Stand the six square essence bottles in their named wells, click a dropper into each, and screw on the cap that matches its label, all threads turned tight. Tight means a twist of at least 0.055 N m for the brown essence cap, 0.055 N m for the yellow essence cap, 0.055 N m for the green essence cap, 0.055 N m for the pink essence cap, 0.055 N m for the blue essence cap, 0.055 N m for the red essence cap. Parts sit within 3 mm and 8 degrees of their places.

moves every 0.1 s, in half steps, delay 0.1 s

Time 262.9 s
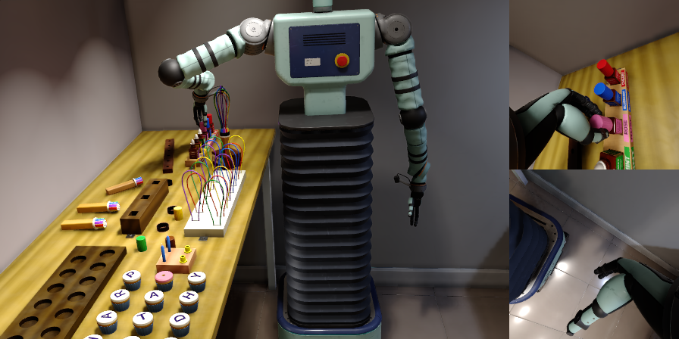C522 R637758736471570435532572562080t513490603i518589604m503590605e629647718 L436666794511598483553480418022t512479605i520445605m505444606e423595714

L504498501500590500500t501489497
L504498501500602500500t501489497i499505499m500506498e476414544
L504498501500604500500t501489497e477416564
L502498501500598500500i500506498
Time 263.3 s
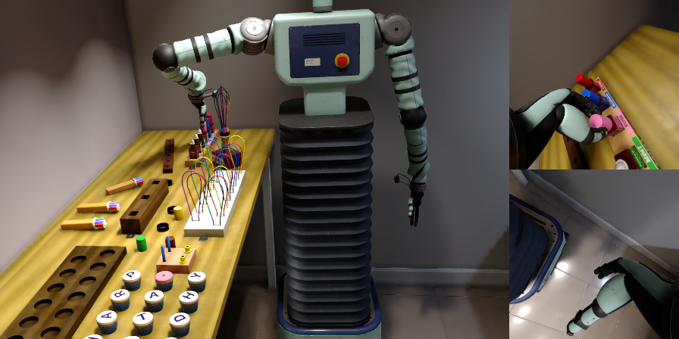C522 R637758736471570435532571562080t513490603i518589604m503590605e629647719 L436666793497598480484480403019t513477604i519445605m505444605e418576723

L502498501500594500500t500489497m500506498e496498528
L503498499500596500500
L504498498498600499500
L504498498498604499500
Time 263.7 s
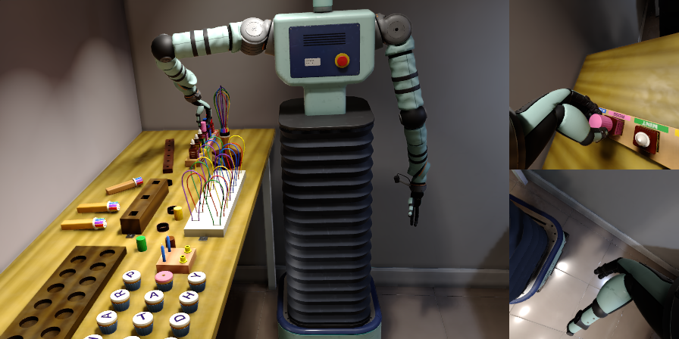C522 R637758737471570434532572562080t513490603i518589604m503590605e629647718 L436667794484598488423480439019t513477604i520446605m505444605e418580727

L504498498500604500500
L504498498500604500500
L504498498497604501500
L501498498499604502500
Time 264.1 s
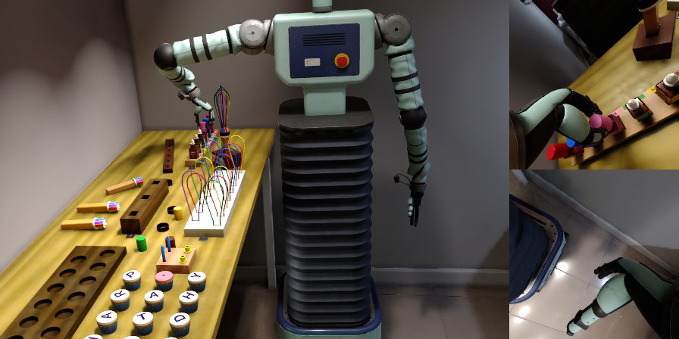C522 R637758736471570435532572562080t513490603i518589604m503590605e629647718 L436667794481598503403481512019t513477604i520446605m505445605e418587735

L499498497499604502500
L499498497499602502500
L499498497499602502500
L499498497501604503500
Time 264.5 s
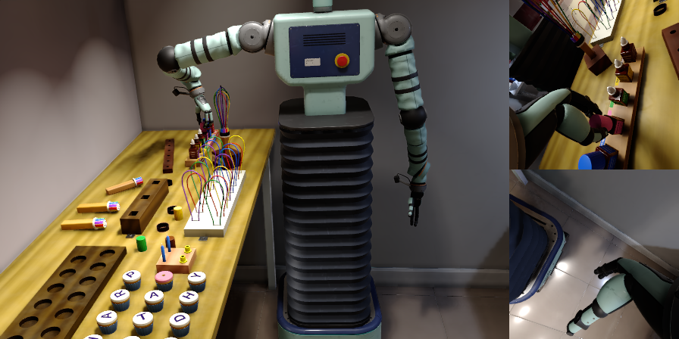C522 R637758737471570434532572562080t513490603i518589604m503590605e629647718 L436667794487598515432480571019t513477604i520446605m506444605e419589741

L498498499501604503500
L499498502499604502500
L499498502501604503500e504516498
L499498502502602501500
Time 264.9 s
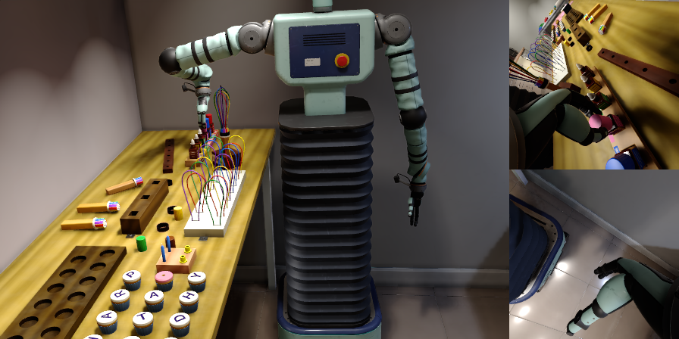C522 R637758737471570435532572562080t513490603i518589604m503590605e629647718 L436667793501598520503480598019t513477604i520446605m506444605e420591745

L499498502502598501500
L500498500502568501500e503514481
hold
L502496501500504500500t501492498i499503499m500504498
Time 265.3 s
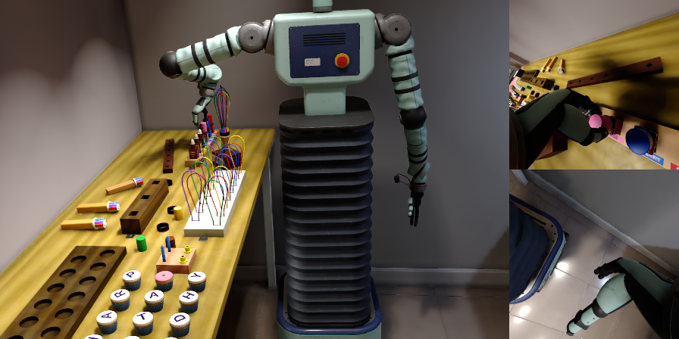C522 R637758736471570435532572562080t513490603i518589604m503590605e629647718 L436667793513598515565480573019t512477604i520446605m505444605e420595741

Lt501493498
hold
Lm500504499
L503498499500498500500t500496500i500502500m500502500
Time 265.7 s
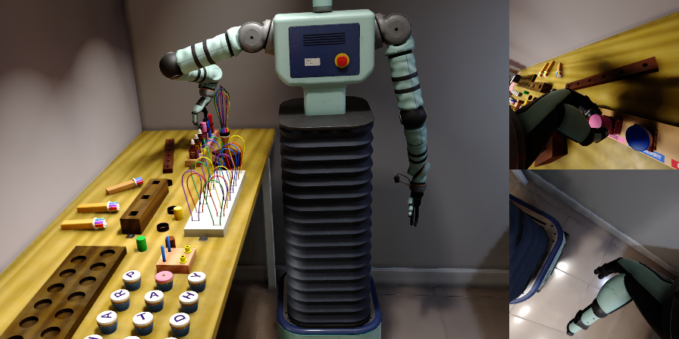C522 R637758737471570434532572562080t513490603i518589604m503590605e629647718 L436667794513598515565480573020t513477604i520445605m506444605e420595741

L503496499500496500500t500499500i501500500m500500501
L503494499500492500500t500501500i500499500m500499500
L503494499500484500500t500501500i500498500m500498500
L502492501500460500500t500502500i499498500m500498499
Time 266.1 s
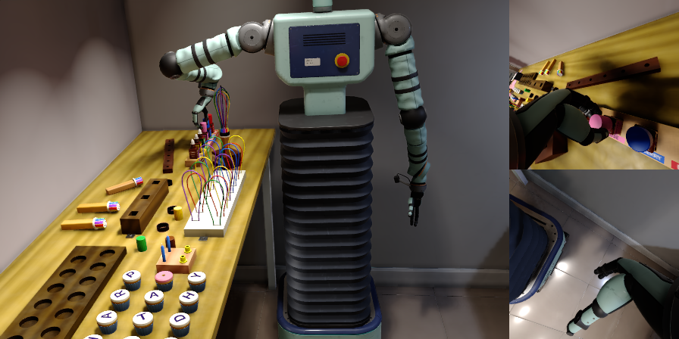C522 R637758736471570435532572562080t513490603i518589604m503590605e629647718 L436667793513598515562480576023t512479604i521444605m506443606e420594742

L503490499500426500500t500503500i500497500m500497500
L503492499500404500500t500505500i500495500m500495500e498488513
L504496501500396500500i500495500
L504498501500396500500
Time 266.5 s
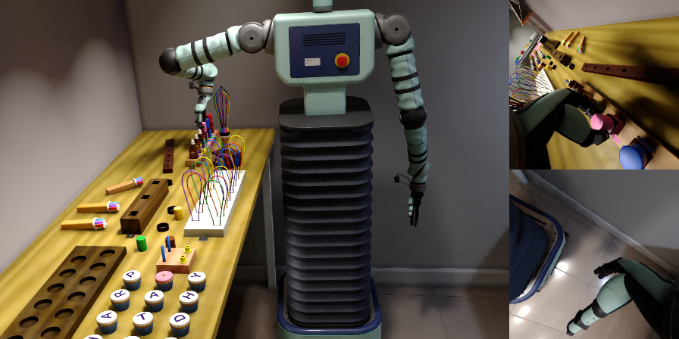C522 R637758737471570434532572562080t513490603i518589604m503590605e629647719 L436666794502598520509480598030t512482604i520440605m506438605e420591744

L503496499500396500500
L503496499500396500500i500499500
L503496502500396500500
L503496502500396500500e497492469
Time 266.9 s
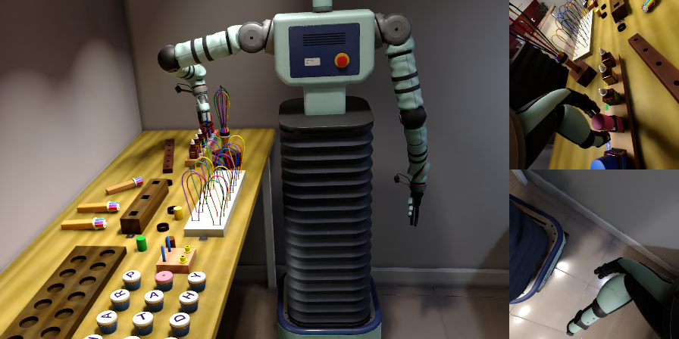C522 R637758737471570434532572562080t513490603i518589604m503590605e629647719 L436666794486598515435480573034t512484604i520437605m506437605e419587741

L503496502500396500500
L502498501501396498500
L502498501501396498500
L502496501500396500500
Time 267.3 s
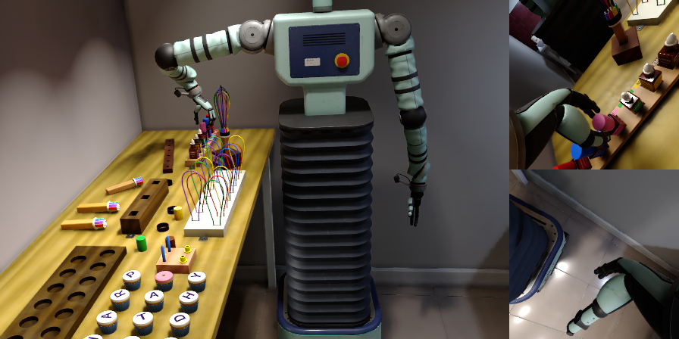C522 R637758737471570435532572562080t513490603i518589604m503590605e629647718 L436666794480598501402480503034t512484604i520437605m506437605e418584732

L501496503500396500500
L501498503500396500500
L499498502502396501500
L499498502501400503500
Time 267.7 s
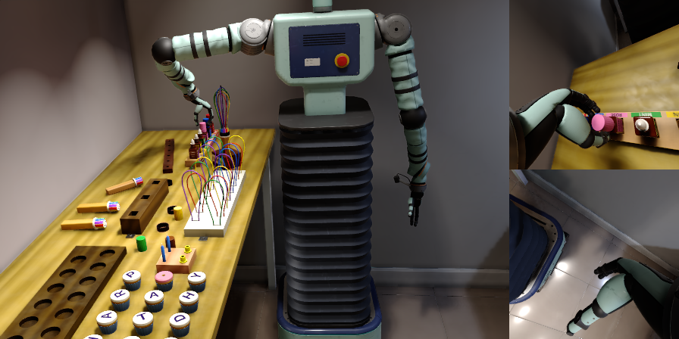C522 R637758736471570435532571562080t513490603i518589604m503590605e629647718 L436666794485598487424480439034t512484604i520437605m506437605e418578727

L504498501500408500500e501476496
L506498502501410498500e505546446
L499496502503404499500
L496496499502396501500
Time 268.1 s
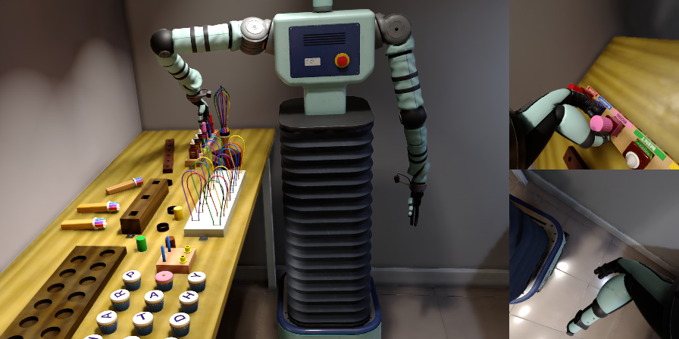C522 R637758737471570434532572562080t513490603i518589604m503590605e629647718 L436666794499598479493479402034t512484604i520437605m506437605e419579720

L496498499500394500500
L499500502502404501500
L501500503501442503500
hold
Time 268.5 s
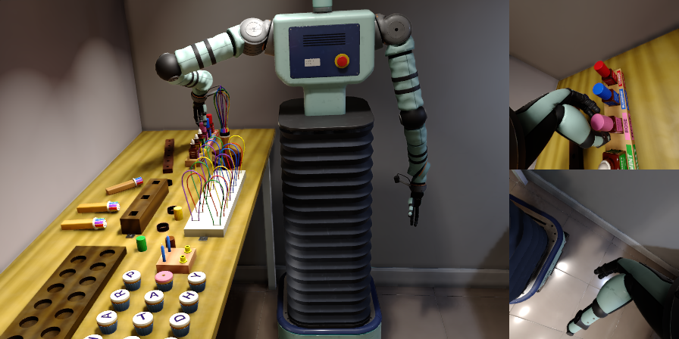C522 R637758736471570435532571562080t513490603i518589604m503590605e629647718 L436666793512598485560481422034t512484604i520437605m506437605e423594715

hold
L503498499
Lt500496500i500503500m500504500
L503500499t500495500i500508500m500505500
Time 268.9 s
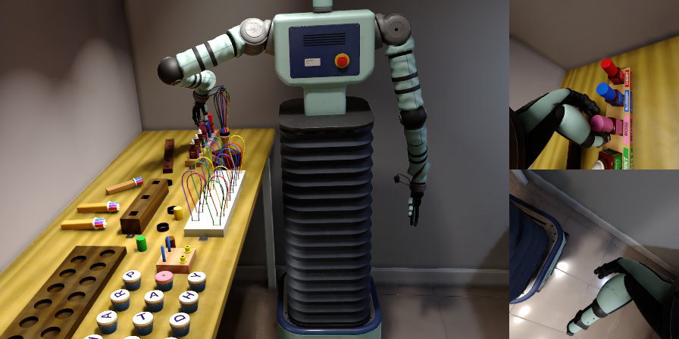C522 R637758736471570435532572562080t513490603i518589604m503590605e629647718 L436666794512598485562481424034t512484604i520437605m506437605e423594715

L502502501498504499500t500495500i500505500m500505500
L502502501498506499500t500496500i500504500m500505500
L502498501500512500500t500496500i500504500m500505500
L502496501500526500500t500498500m500504500
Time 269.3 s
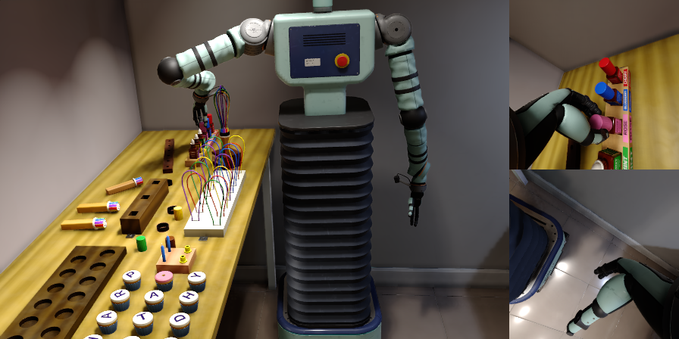C522 R637758736471570435532572562080t513490603i518589604m503590605e629647718 L436667794512598484559480422023t512479605i520443605m506443605e423594715

L502498501500544500500t501496499i499501500m500502499
L503498502500570500500t501490497i499502499m499504498
L504498501500592500500t501486496i499504498m499505497
L506498499501598498500
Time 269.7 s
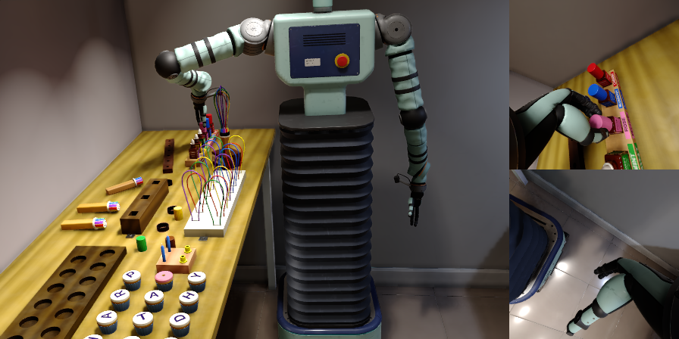C522 R637758736471570435532571562080t513490603i518589604m503590605e629647718 L436667794506598481530480407021t513478604i520444605m505444605e421587716

L506498502499596497500i499506499m500507498e484402578
L501498503500588500500t500488497i499506499e493438565
L498496503501580503500e498506513
L503496499500584500500
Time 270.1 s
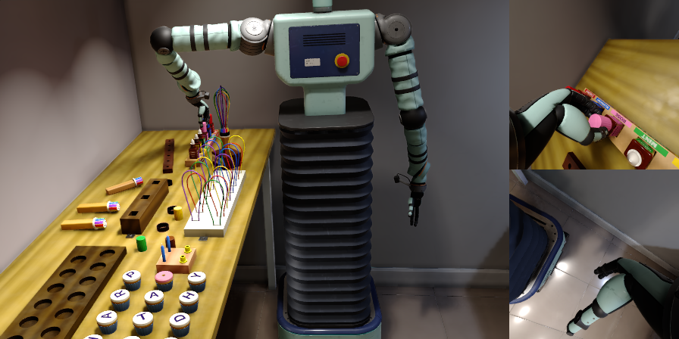C522 R637758737471570434532572562080t513490603i518589604m503590605e629647718 L435667794490598482454480413019t513477604i520445605m505444605e417571729

L505498496501594498500
R500498500 L504498498500600500500
L503498499500602500500
L503498499500602500500
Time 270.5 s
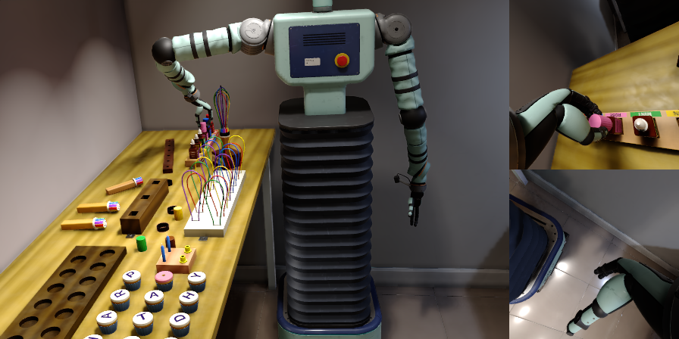C522 R637758736471570435532571562080t513490603i518589604m503590605e629647719 L436667794481598493409480465019t513476604i520445605m505444605e418583730

L503498499499602502500
L501498498499602502500
L501498496499602502500t499488496
L499498497499602502500
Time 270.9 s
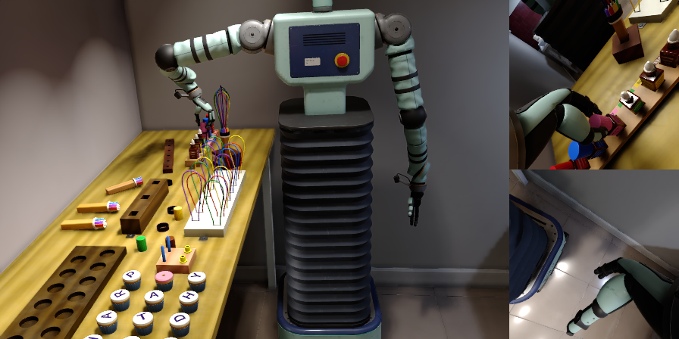C522 R637758737471570434532572562080t513490603i518589604m503590605e629647719 L436667794483598508410481540019t513477604i520445605m505444605e419588739

L498498499501602503500
L498498499501602503500
L497498498501602503500
L498498499501582503500
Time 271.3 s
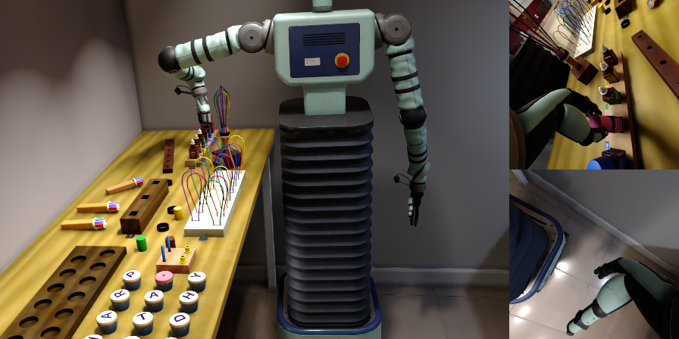C522 R637758737471570434532572562080t513490603i518589604m503590605e629647719 L436667794494598519465480591019t514476604i520445605m505445605e420591744

L500498500501540503500t494488497
hold
L500498500500502500500t489489497i500508498
hold
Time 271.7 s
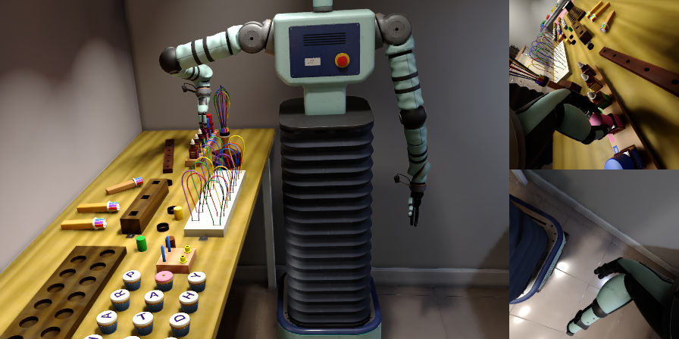C522 R637758737471570435532572562080t513490603i518589604m503590605e629647719 L436667793498598520491480598018t519476604i519444605m504446605e420591745

hold
Lt494494498i500504499m501503499
Lt500499500i499500500m500501500
Lt500501500i500499500m500499500
Lt499502500i500499500m500498500
Lt498502500i500498500m500497500
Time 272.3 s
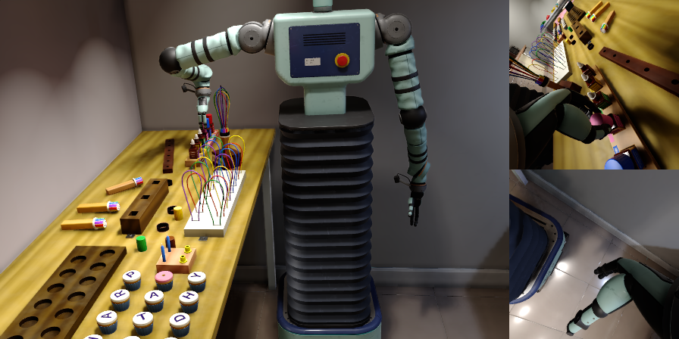C522 R637758737471570435532572562080t513490603i518589604m503590605e629647719 L436667793499598520491480598021t520477604i520442605m504445605e420591745

L500496500t499503500i500497500m500496500
Lt497508500i500492500m500491500
Lt496513500i500488500m501487500
Lt496512500i500490500m501488500
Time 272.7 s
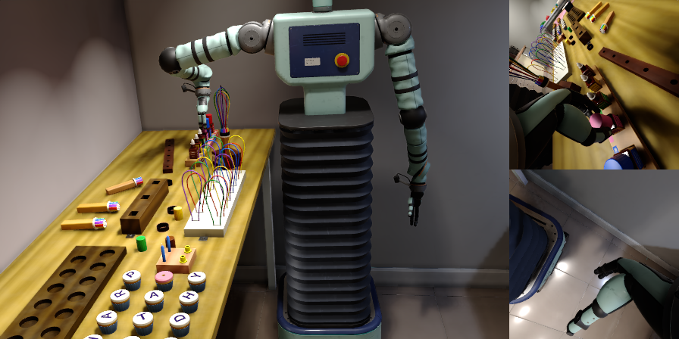C522 R637758737471570434532572562080t513490603i518589604m503590605e629647719 L436667793499598520491480598032t518482604i520436606m504438605e420591745

Lt497508500
Lt498504500
Lt498502500
hold
hold
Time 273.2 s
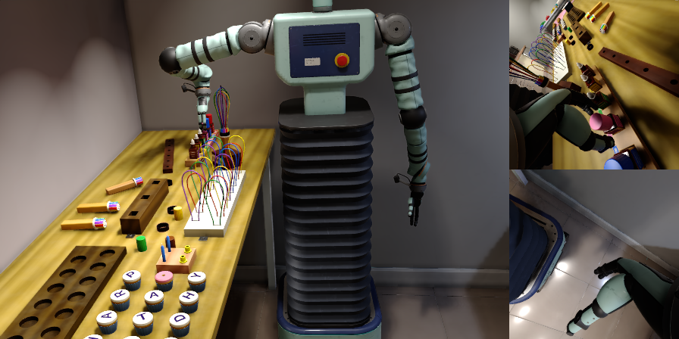C522 R637758737471570434532572562080t513490603i518589604m503590605e629647719 L436667793499598520491480598052t513493604i520429606m505429605e420591745

L502494501
L502490501
L503486499
L503478499
L503472499
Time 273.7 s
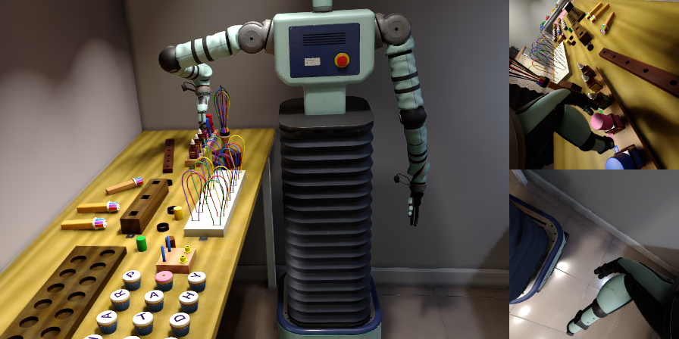C522 R637758737471570434532572562080t513490603i518589604m503590605e629647719 L436665794499598520491480598052t513493604i520429606m505429605e419589745

L501470498
L500470500496500499500
L501468503484500499500
L502468504477500499500
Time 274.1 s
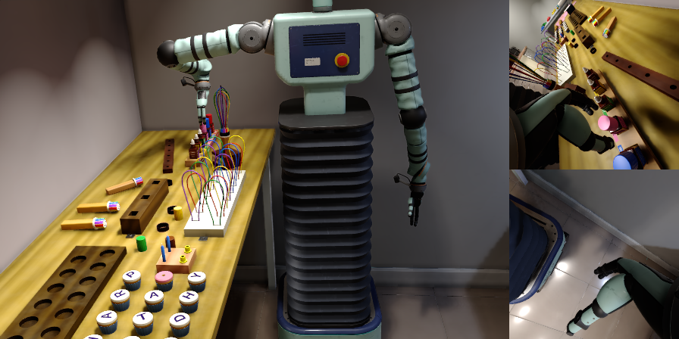C522 R637758737471570435532572562080t513490603i518589604m503590605e629647719 L436659793499599517491483598052t513493604i520429606m505429605e419584748

L502468504475500498500
L501474503478500497500
L502486501488500499500
hold
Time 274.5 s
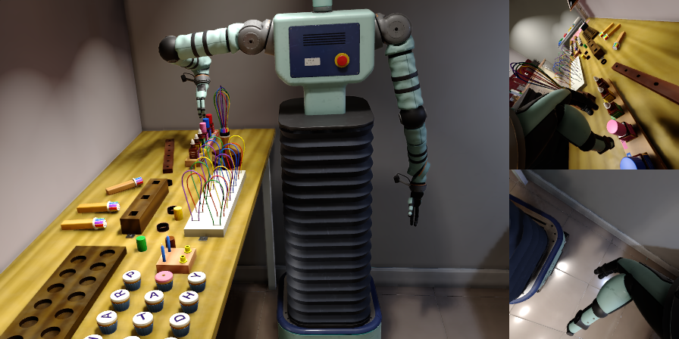C522 R637758737471570434532572562080t513490603i518589604m503590605e629647719 L436654794500600501491499600052t513493604i520429606m505429605e419582753

L501496498
hold
hold
hold
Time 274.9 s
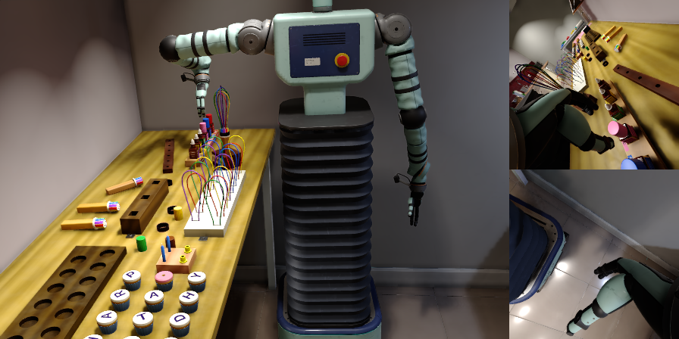C522 R637758737471570435532572562080t513490603i518589604m503590605e629647719 L436654794500600500491500600052t513493604i520429606m505429605e420582754

B494501505
B481501516
B468502527
B457503536
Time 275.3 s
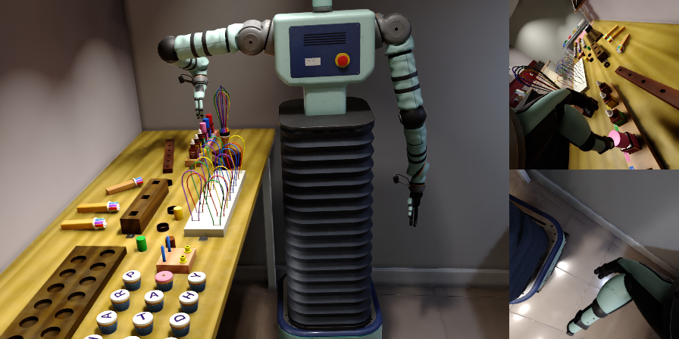C522 R636758734474569433529572563080t513490603i518589604m503590605e628647714 L432654783500600499487501599052t513493604i520429606m505429605e417581740

B447503543
B442503548
B441503549
B443502547
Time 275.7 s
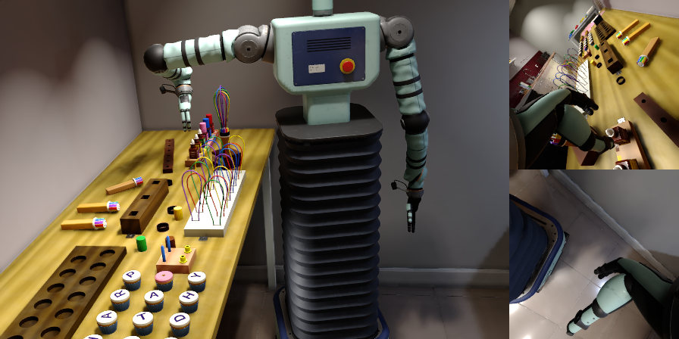C522 R631758719484570431520571567080t513490603i518589604m503590605e627647701 L423654737500600500473500596052t513493604i520429606m505429605e415582696

B449502543
B458502535
B469502526
B483501514
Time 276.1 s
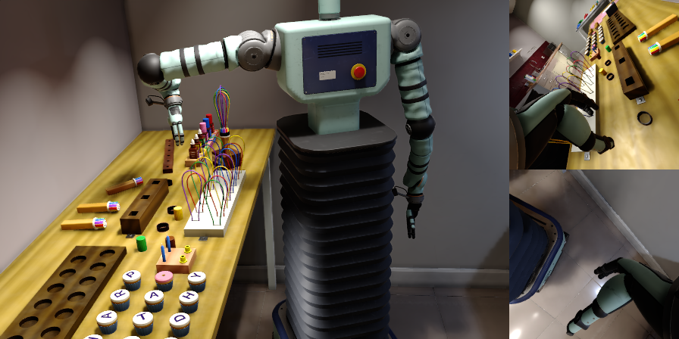C522 R631758710491570429512571569080t513490603i518589604m503590605e628647692 L422653706500600500463500593052t513493604i520429606m505429605e417582668

B492502507
B489505510
B478509520
B465514531
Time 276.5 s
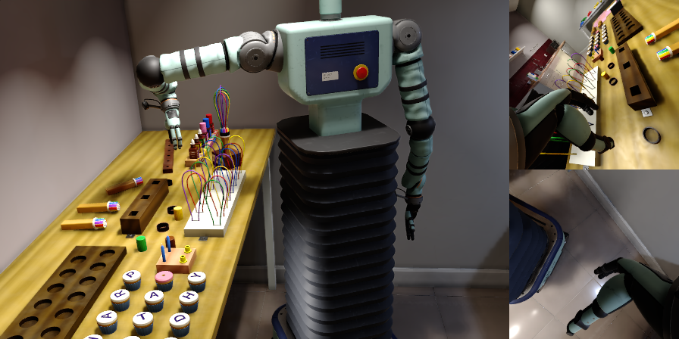C522 R629759708494569428510572569080t513490603i518589604m503590605e627647688 L420654698500600499460501591052t513493604i520429606m505429605e418582656

B455518540
B448520545
B444520548
B444520549
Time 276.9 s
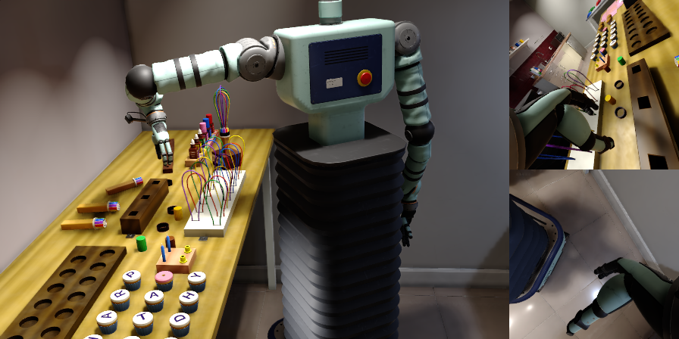C522 R621758692504570429500571570080t513490603i518589604m503590605e622647672 L416654650500600500447500585052t513493604i520429606m505429605e420581608

B449519546
B456517539
B465513530
B478509520
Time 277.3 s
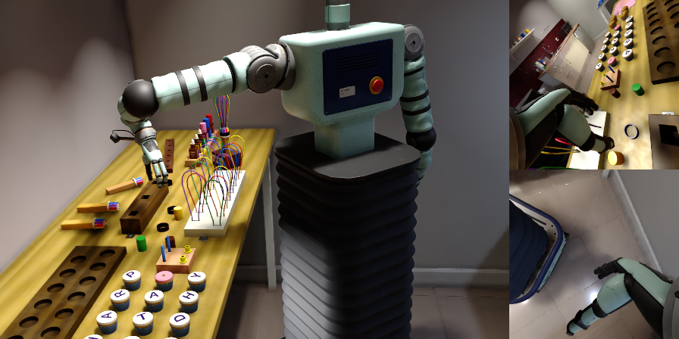C522 R617758679513570430491571570080t513490603i518589604m503590605e620647660 L419653613500600500437500577052t513493604i520429606m505429605e427582572

B491504509
hold
hold
hold
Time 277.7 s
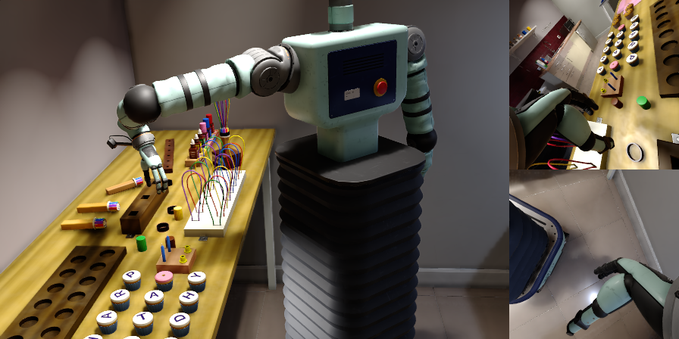C522 R616758678514570430490572569080t513490603i518589604m503590605e620647659 L419654610500600500436500576052t513493604i520429606m505429605e428582568

hold
hold
hold
hold
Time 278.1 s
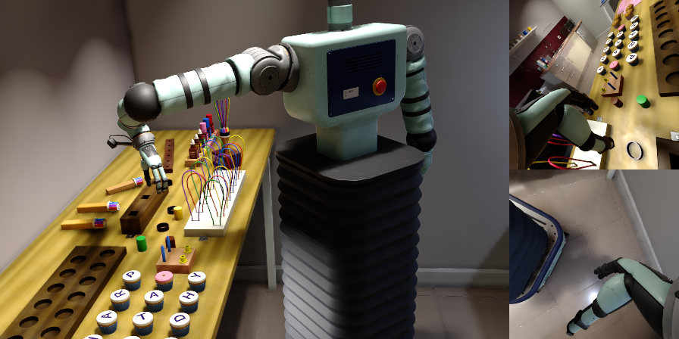C522 R616758678514570430490571569080t513490603i518589604m503590605e620647659 L419654609500600500436500576052t513493604i520429606m505429605e428582567

hold
hold
L497502491503486502500
L492508473506468506500
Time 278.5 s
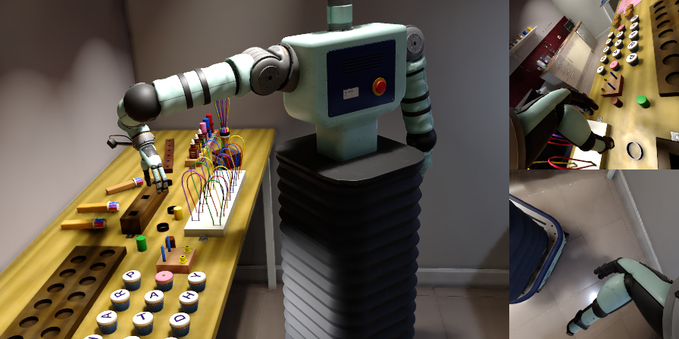C522 R616758678514570430490572569080t513490603i518589604m503590605e620647659 L418654608499600501432499574052t513493604i520429606m505429605e429581566

L485516454506454509500
L478524442506444509500
L472536434505440511500
L470550432505440511500
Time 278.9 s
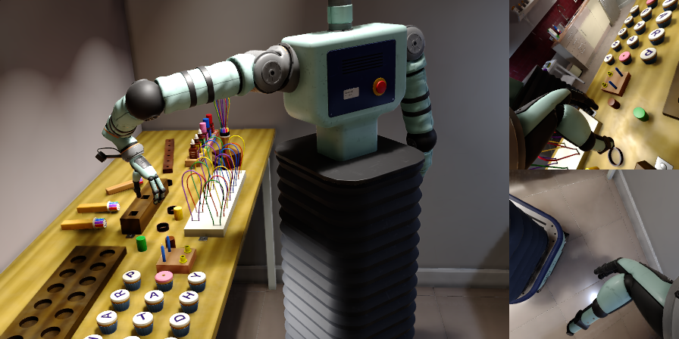C522 R616758678514570430490572569080t513490603i518589604m503590605e620647659 L413661596492600504409491540052t513493604i520429606m505429605e433578557

L478560450502440511500
L488566468501442510500
L496554485501456510500
L501538496499470512500
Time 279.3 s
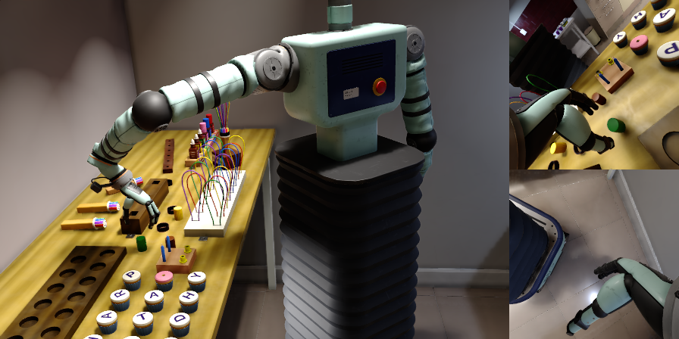C522 R616758678514570430490571569080t513490603i518589604m503590605e620647659 L409674588484599500401484500052t513493604i520429606m505429605e437585553

L503518502500484507500
hold
hold
hold
L501510503t500497500i500502500m500503500
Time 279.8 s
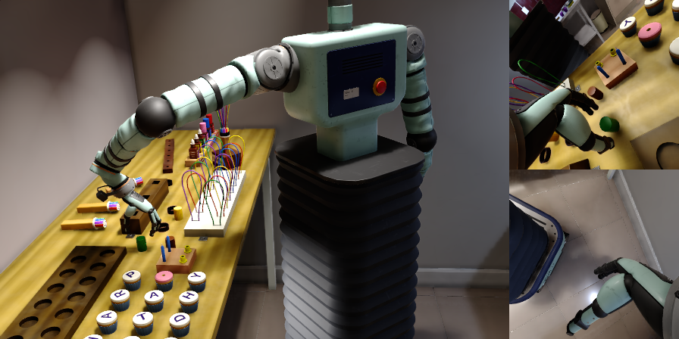C522 R616758678514570430490572569080t513490603i518589604m503590605e620647659 L409677588481598499402481493052t513493604i520429606m505429605e438587552

L501524503t500491500i500508500m500508500
L502528501t500488500i500511500m500512500
L502524501t500488500i500512500m500512500
L502514501t500490500i500511500
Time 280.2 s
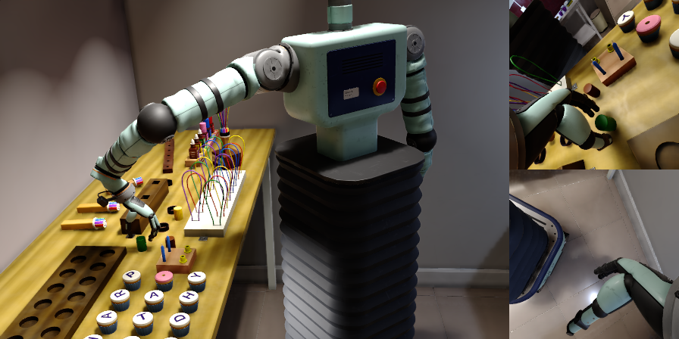C522 R616758678514570430490572569080t513490603i518589604m503590605e620647659 L409683588481598499402481493034t513484604i520437606m505438605e438593553

L502504501t500497500i500506500m500505500
Lt500497500i500504500m500504500
Lt500498499i500503499m500502499
L502496501t501492498i499505499m500503499
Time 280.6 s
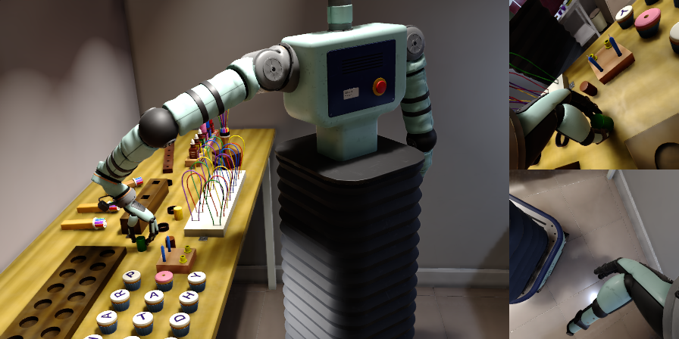C522 R616758678514570430490572569080t513490603i518589604m503590605e620647659 L409684588481598499402481493022t513480605i520444606m505445605e439593553

L502492501t501487497i499507498m500504498
L502478501t501487497m500504498
L502466501500496500500t501487497i499509498m500506498
L501458503501482498500
